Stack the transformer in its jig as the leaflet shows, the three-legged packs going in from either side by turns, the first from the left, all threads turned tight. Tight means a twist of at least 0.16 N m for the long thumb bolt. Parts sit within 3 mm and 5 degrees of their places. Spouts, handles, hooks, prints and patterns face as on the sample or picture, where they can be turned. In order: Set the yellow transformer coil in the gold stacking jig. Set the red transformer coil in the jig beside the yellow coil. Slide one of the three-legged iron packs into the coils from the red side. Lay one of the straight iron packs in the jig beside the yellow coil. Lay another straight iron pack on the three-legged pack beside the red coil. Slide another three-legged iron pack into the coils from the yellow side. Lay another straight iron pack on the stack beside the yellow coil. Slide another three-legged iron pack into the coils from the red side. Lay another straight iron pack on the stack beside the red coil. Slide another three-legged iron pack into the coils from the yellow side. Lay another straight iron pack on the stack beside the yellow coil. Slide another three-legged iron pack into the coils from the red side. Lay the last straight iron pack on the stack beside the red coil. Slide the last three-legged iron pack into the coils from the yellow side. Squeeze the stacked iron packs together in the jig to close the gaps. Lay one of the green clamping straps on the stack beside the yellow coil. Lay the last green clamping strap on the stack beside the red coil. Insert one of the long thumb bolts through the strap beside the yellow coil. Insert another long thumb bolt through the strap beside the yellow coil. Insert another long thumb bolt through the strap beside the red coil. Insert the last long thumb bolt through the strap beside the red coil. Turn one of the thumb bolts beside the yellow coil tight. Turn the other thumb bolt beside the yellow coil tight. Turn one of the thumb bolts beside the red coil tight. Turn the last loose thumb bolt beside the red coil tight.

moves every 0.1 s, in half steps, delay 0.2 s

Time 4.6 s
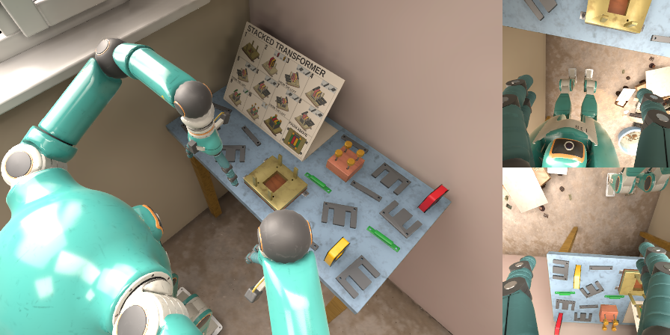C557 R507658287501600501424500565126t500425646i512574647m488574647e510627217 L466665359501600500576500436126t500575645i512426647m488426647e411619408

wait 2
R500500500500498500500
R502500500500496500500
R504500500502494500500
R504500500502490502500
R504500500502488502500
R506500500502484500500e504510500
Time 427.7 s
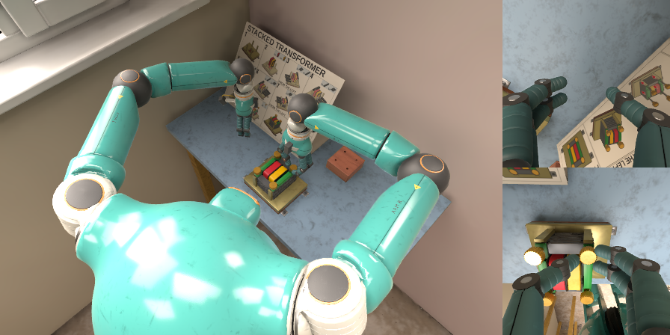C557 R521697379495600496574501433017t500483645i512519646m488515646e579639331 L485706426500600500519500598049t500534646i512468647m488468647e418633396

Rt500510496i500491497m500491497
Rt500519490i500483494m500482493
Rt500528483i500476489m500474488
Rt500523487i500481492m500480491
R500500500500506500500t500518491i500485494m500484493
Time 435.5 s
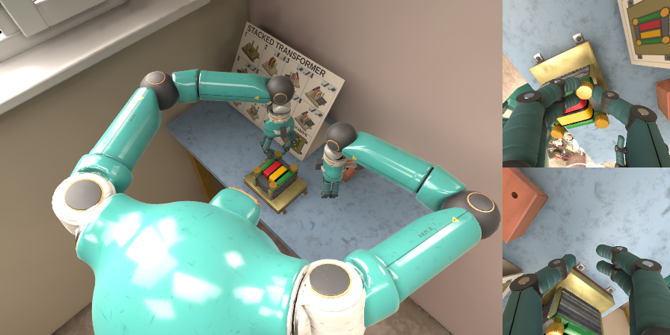C557 R546706366500600500497500400025t500478645i512521647m488520646e595641311 L510697391499599490598503517013t500515645i512486646m488485646e436633393

L498498498497614488500
L498498496499614488500
L496498496499614486500
L496498498497614486500
L494500498497616488500
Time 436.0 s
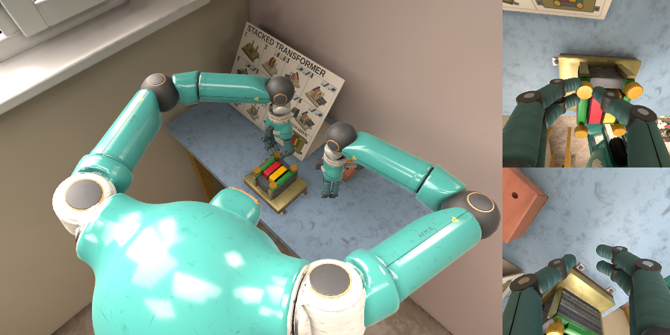C557 R546706366500600500497500400025t500478645i512521647m488520646e595641311 L510697391499599490562493422013t500516645i512486646m488485646e436635393

L494500498499616488500
L494500500499614488500
L494500502499614488500
L494500502499614488500
L494500504499614488500
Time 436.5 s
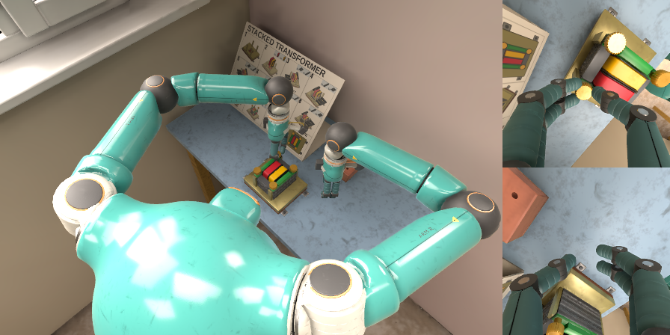C557 R546706366500600500497500400025t500478645i512521647m488520646e595641311 L509697390500599490460491409013t500515645i512486646m488485646e435636393

L496500504499608490500
L496500504498568494500
hold
L498500502500502500500
hold
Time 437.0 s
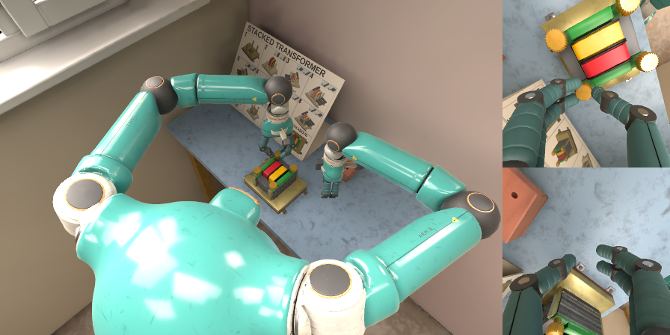C557 R546706366500600500497500400025t500478645i512521647m488520646e595641311 L509697391499599489402497480013t500515645i512486646m488484646e434637393

Lt500489496i500507497m500509497
L498500502500496500500t500496499i500502499m500503499
L498498502500492500500t500501500i500499500m500499500
L498498502500490502500t500502500i500498500m500498500
L498498502500484502500t500504500i500497500m500497500
L500498500502446506500t500505500i500496500m500497500
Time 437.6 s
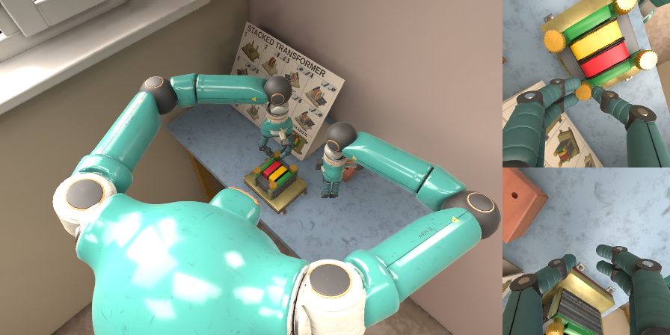C557 R546706366500600500497500400025t500478645i512521647m488520646e595641311 L509697391500599489402497478014t500515645i512485647m488483646e434637393

L502498500501404510500m500497500
L502498500501386512500i500497500m500497500
L502500498501382514500m500500499
L502500498501382514500i500498500m500501500e504488498
L504500498501382512500t500501500
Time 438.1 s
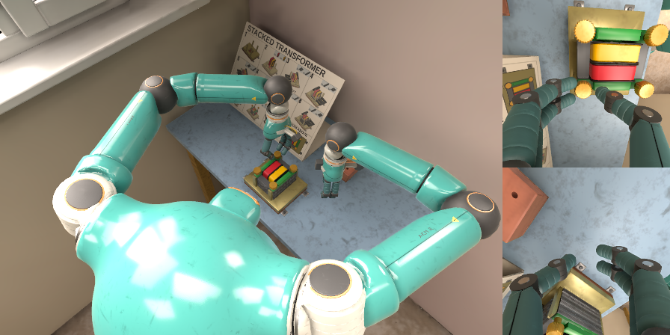C557 R546706366500600500497500400025t500478645i512521647m488520646e595641311 L509697391500599490442491419025t500521645i512480647m488478646e435636393

L504500500501382512500m500500501
L502502500501382512500t500502500
L502500502501382514500
L502498502501382514500
L502500502501382512500
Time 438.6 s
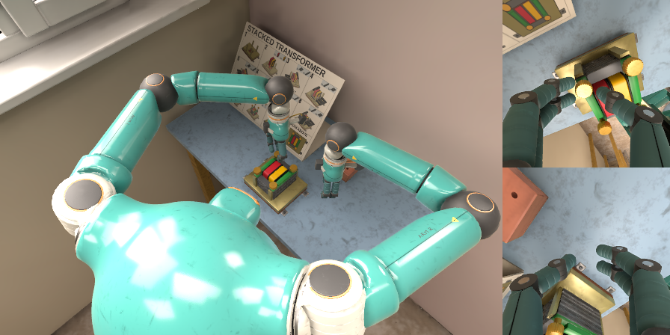C557 R546706366500600500497500400025t500478645i512521647m488520646e595641311 L509697390500599490548491413027t500522645i512478647m488479647e435634393

L502500502501382512500
L500500502501382514500
L500500502501382514500
L500500504501382512500
L500500504501382512500
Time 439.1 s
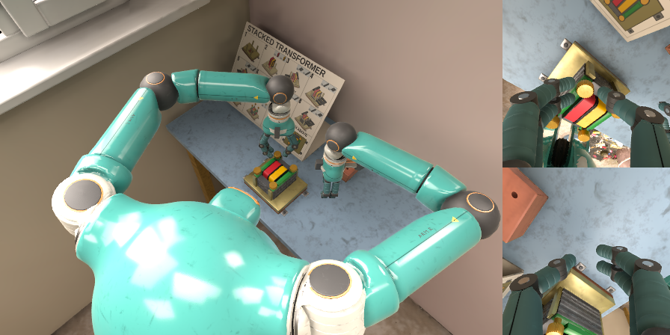C557 R546706366500600500497500400025t500478645i512521647m488520646e595641310 L510697391499599489600500494027t500523645i512478647m488479647e436633393

L498500502501384514500
L498500502501382514500
L498500500501382512500
L496500500501382512500
L496500500501382514500e500484500
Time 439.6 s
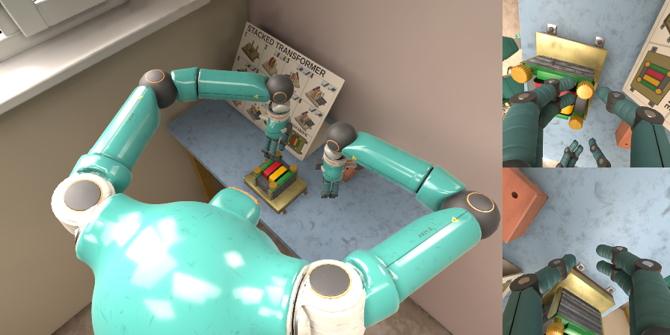C557 R546706366500600500497500400025t500478645i512521647m488520646e595641310 L509697392499599489539510591027t500523645i512478647m488479647e436631393

L498500500501382514500
L498500500501382514500
L498500498501382512500i500501500
L498500498501382512500t500497499i500504499m500503499
L498500498499392512500t500497500i500504500m500503500
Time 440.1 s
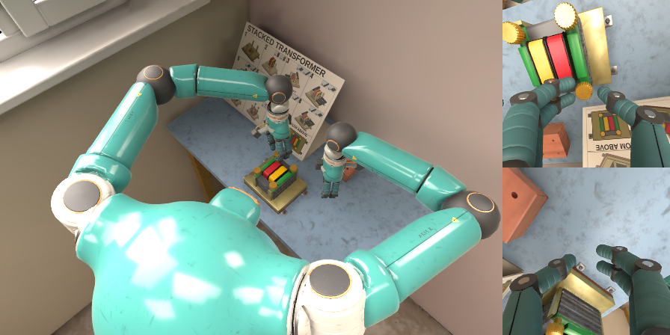C557 R546706366500600500497500400025t500478645i512521647m488520646e595641311 L509697392499599490435507575027t500523645i512478647m488479647e435627393

L500500498500434508500t500496500i500506500m500505500
L500502500t500497501i500505500
L500502500500502500500t500496501i500506500m500505500
L498502500500514498500t500496501i500500499m500499500
L498502502500552494500t500495500m500499500
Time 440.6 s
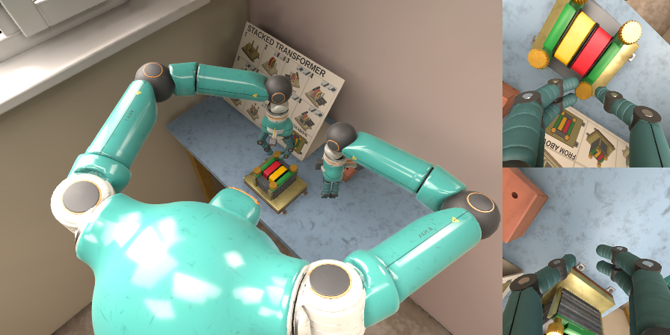C557 R546706366500600500497500400025t500478645i512521647m488520646e595641310 L509697391499599489403502523020t500519645i512483647m488482647e436626393

L500502504499594490500t500498499i500503499m500502499
L502502502499614488500t500494497i500509498m500508498
L502502500499618486500t500490495i500514496m500512496
L502500500499620486500t500486494i500515495m500514496
L502500500499620486500m500512496
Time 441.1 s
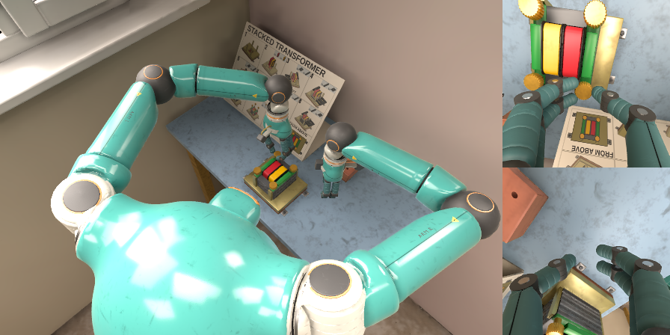C557 R546706366500600500497500400025t500478645i512521647m488520646e595641311 L509697392499599489433508574016t500516646i512483647m488483647e435628393

L502500500499618486500t500486494i500512496
L502500500499618488500
L502500498499618488500
L502500498499618486500
L500500498499618486500
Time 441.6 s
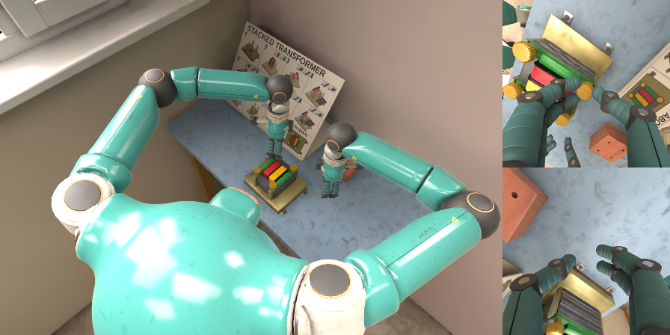C557 R546706366500600500497500400025t500478645i512521647m488520646e595641311 L510697392499599489548510587013t500515645i512486646m488485647e436631393

L500500496499620486500
L500500496499620486500
L500500496499618486500
L498500496499618486500
L498500496497618486500
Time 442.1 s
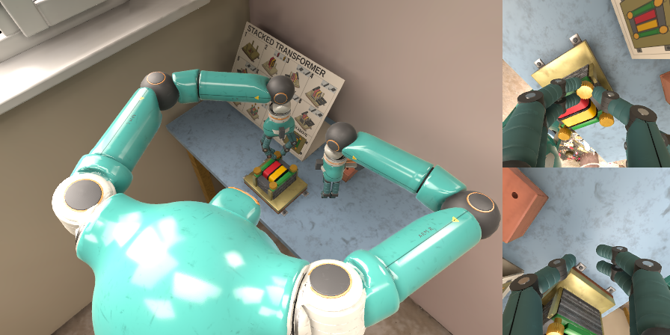C557 R546706366500600500497500400025t500478645i512521647m488520646e595641311 L510697391499599490600500495013t500516645i512486646m488485646e436634393

L498500496497618486500
L496500496497620486500
L496500496499620486500
L496500496499618488500
L490500495497620490500i500507498
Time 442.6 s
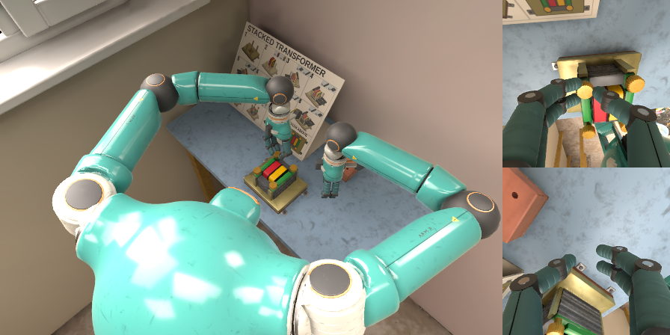C557 R546706366500600500497500400025t500478645i512521647m488520646e595641310 L510697391500599490539491408013t500516646i512487646m488486646e435635393

L492500500497620488500
L492502500499618488500
L492502502499618488500
L494502504499618488500
L494502504499610488500i500509496m500513495
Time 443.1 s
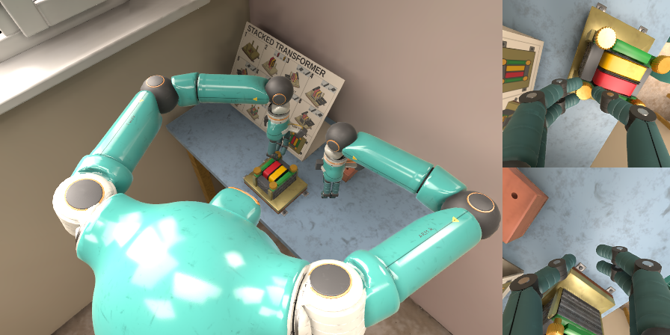C557 R546706366500600500497500400025t500478645i512521647m488520646e595641310 L509697390500599490434492425012t500515645i512487647m488484647e435636393

L496502504498568492500
L496500504498524498500
hold
hold
L498500502500496500500t500490496i500508497m500510496
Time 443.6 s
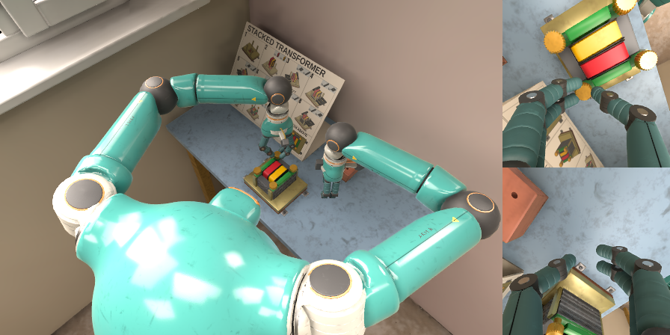C557 R546706366500600500497500400025t500478645i512521647m488520646e595641311 L509697390500599489402498480012t500514645i512486647m488483646e434637393

L498500502500492502500t500497499i500503499m500504499
L498500502500490502500t500501500i500499500m500499500
L498498502502482502500t500502500i500498500m500498500
L498498502502444506500t500503500i500496500m500497500
L500498502501404510500t500504500i500496500m500497500
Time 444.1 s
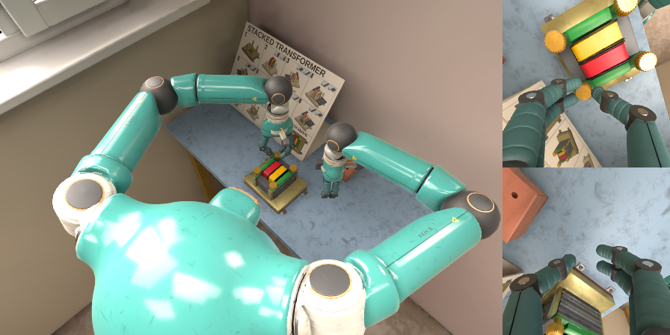C557 R546706366500600500497500400025t500478645i512521647m488520646e595641311 L509697390499599489403497477014t500515645i512486647m488482647e434637393

L502500502501384512500t500505500i500493499m500496500
L502500502501380514500t500505500i500493499m500496500
L502500500501380514500i500494499m500499500
L502500498501382512500i500498500m500501500e502488500
L502500498501382512500i500501500
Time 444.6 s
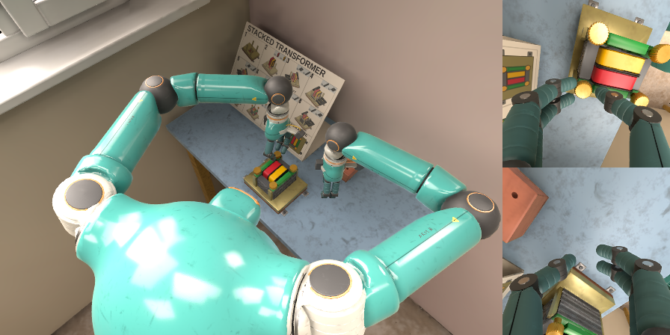C557 R546706366500600500497500400025t500478645i512521647m488520646e595641311 L509697390499599489452490413025t500521645i512479646m488477647e435636393

L504498502501382512500
L504500502501382514500
L502500502501382514500
L502500502501382512500
L500500502501382512500
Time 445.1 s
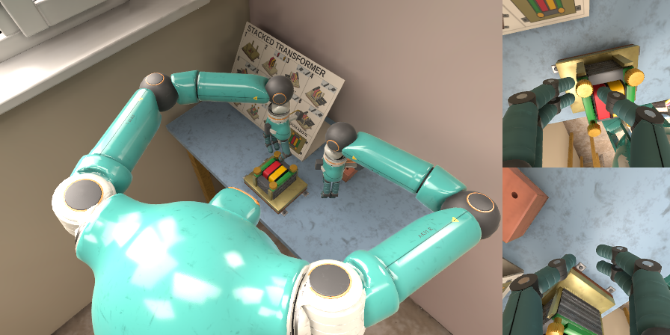C557 R546706366500600500497500400025t500478645i512521647m488520646e595641310 L510697391499599489567493426027t500523645i512478646m488478647e436634393

L500500502501382514500
L500500504501382514500
L500502502501384512500
L500502502501384512500
L498500502501382514500
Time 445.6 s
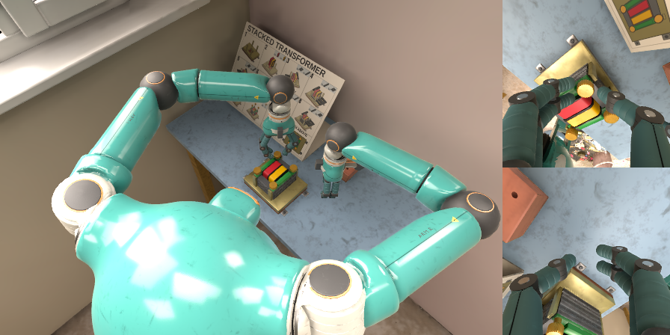C557 R546706366500600500497500400025t500478645i512521647m488520646e595641310 L510697391499599489596504527027t500523645i512478646m488478647e436632393

L498498502501382514500
L498500502501382512500
L498500502501382512500
L498500500501382514500
L498500498501382514500
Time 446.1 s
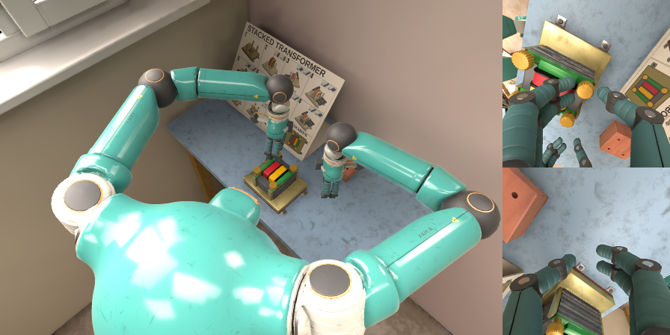C557 R546706366500600500497500400025t500478645i512521647m488520646e595641310 L509697392500599489519510598027t500523645i512478646m488478647e435630393

L498500498501382514500e500482500
L496500498501382512500t500499500i500502500m500502500
L498500498501382512500t500497499m500503499
L498500498499390512500t500498500m500503500
L500502500500434508500t500496500i500504500m500505500
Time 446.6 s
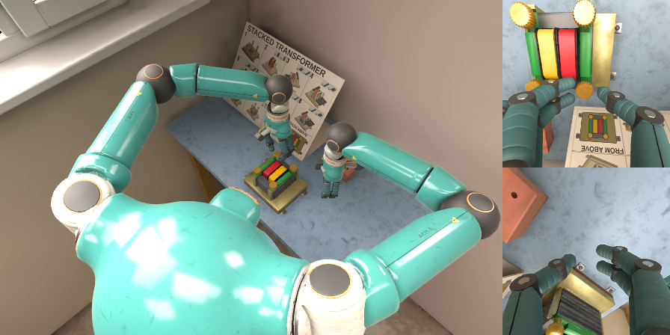C557 R546706366500600500497500400025t500478645i512521647m488520646e595641311 L509697391500599490420506560026t500522645i512479646m488479647e435626393

Lt500497501
L500502500500502500500t500496500i500504500m500505500
L498500500500514498500t500496501i500504501m500499500
L498500502500552494500t500495500i500504500
L500502502499594490500t500495500i500499500
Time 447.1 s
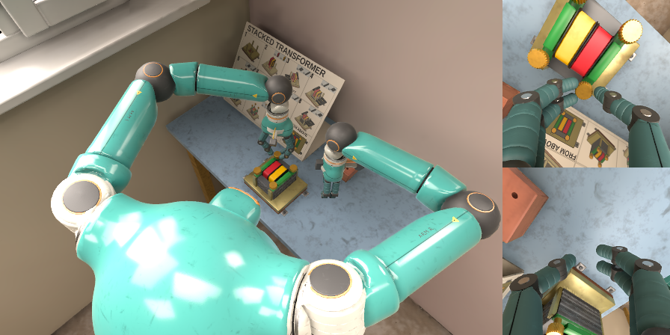C557 R546706366500600500497500400025t500478645i512521647m488520646e595641311 L509697391499599489403502526018t500517645i512483646m488483647e436626393

L502502502499614488500t500497498i500504498m500505498
L502502500499618486500t500493496i500508497m500511497
L502502500499618486500t500488494i500513495m500514495
L502500500499620488500t500489495i500511496m500511496
L502500500499620488500t500490496i500508497m500509497
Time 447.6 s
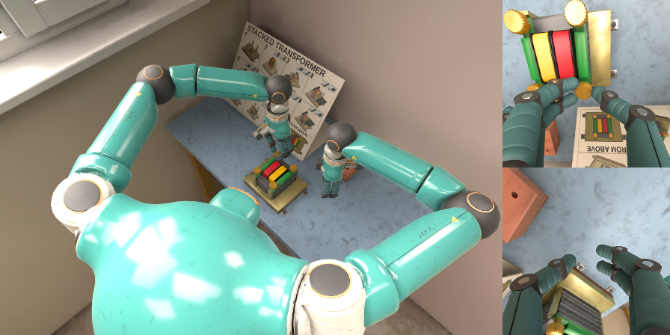C557 R546706366500600500497500400025t500478645i512521647m488520646e595641311 L509697392500599489452509587015t500515645i512483646m488482646e435628393

L502500498499618486500t500491496i500506498
L502500498499618486500
L502500496499618486500t500489496i500507498m500509497
L502500496499618486500t500487495i500508498m500509497
L500500496499618486500t500485494i500509497m500511496
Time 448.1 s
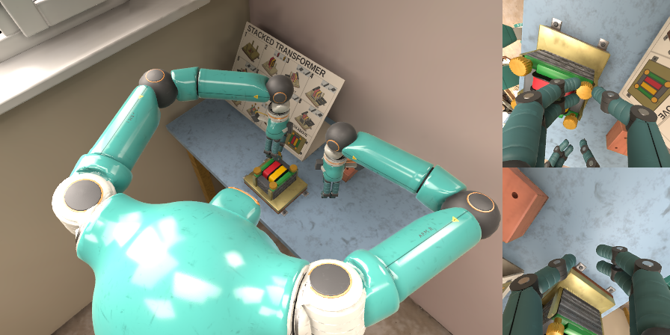C557 R546706366500600500497500400025t500478645i512521647m488520646e595641311 L510697392499599489558509581014t500516645i512485646m488484646e436631393

L500500496499618486500
L500498496499620486500
L498498496499620486500
L498498496499618486500
L496498496499618488500
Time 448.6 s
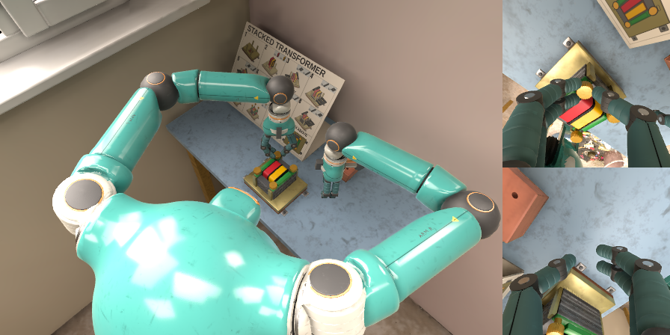C557 R546706366500600500497500400025t500478645i512521647m488520646e595641311 L510697391500599490596498473013t500516645i512486645m488485646e436634393

L496498496499618488500
L496500496497618488500
L494500498497620486500
L490500497499620488500i500506498
L492500500499618488500
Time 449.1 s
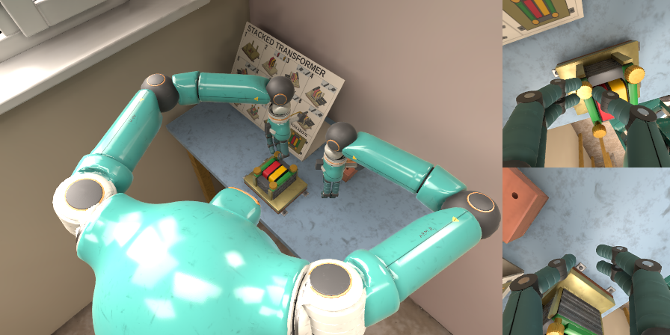C557 R546706366500600500497500400025t500478645i512521647m488520646e595641311 L510697390499599489518490402012t500515645i512487645m488484646e435635393

L492500502499618488500
L494502502499618488500
L494502504499618488500
L496500504499610488500
L496500504498570492500
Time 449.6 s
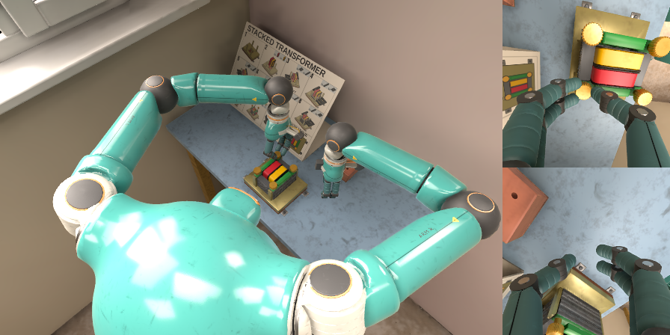C557 R546706366500600500497500400025t500478645i512521647m488520646e595641311 L509697390500599490426493433012t500514645i512486646m488484646e435636393

hold
L498500502500504500500t500489495
Lt500487494i500508497m500513496
Lt500490496i500506498m500510497
L498500502500494500500t500497499i500502499m500503499
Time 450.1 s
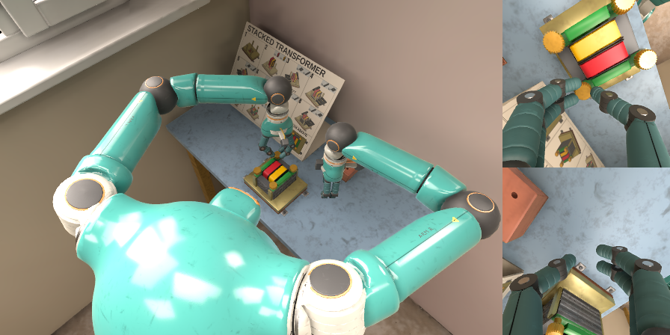C557 R546706366500600500497500400025t500478645i512521647m488520646e595641311 L509697390500599489402498481012t500514645i512486646m488483646e434637393

L498500502500492502500t500501500i500499500m500499500
L500500502500490502500t500502500i500498500m500498500
L500498502500482502500t500504500i500497500m500497500
L500498502502446506500t500504500i500496500m500496500
L500500500501406510500t500506500i500495500m500496500
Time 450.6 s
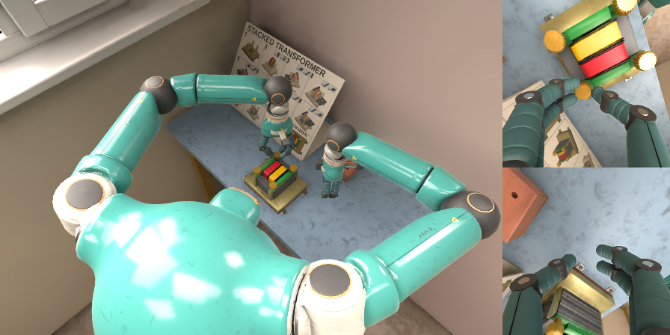C557 R546706366500600500497500400025t500478645i512521647m488520646e595641311 L509697390499599489403497475016t500516645i512484646m488481646e434637393

L502500498501386512500i500495500m500498500
L502500498501382514500m500501500
L502500498501382514500i500499500m500501500
L502500500501382512500
L504500500501382512500e502488500
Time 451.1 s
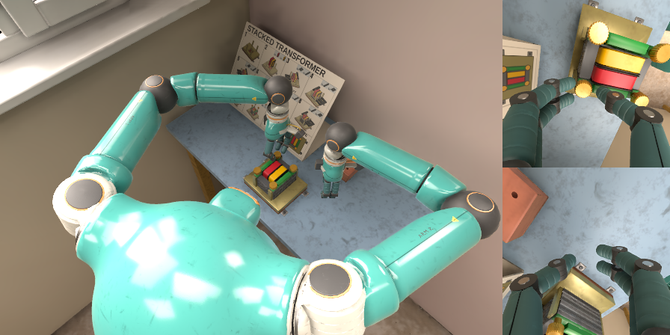C557 R546706366500600500497500400025t500478645i512521647m488520646e595641311 L509697390499599489452490413027t500522645i512478646m488477647e435636393

L504500500501382514500
L504498502501382514500t500501500
L502500500501382512500
L500500502501382512500
L500500502501382514500
